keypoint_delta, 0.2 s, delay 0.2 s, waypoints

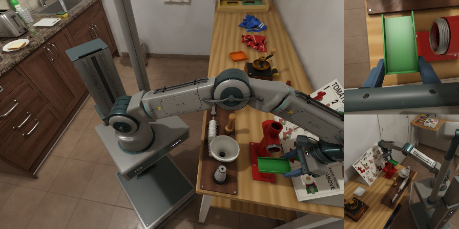R 367 645 270, -40 91 9, 19 -1 98, 55. Base. Camera 1571, -6 76 64, 100 8 0

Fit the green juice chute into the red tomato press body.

R498512508502500510498500490 B500500500
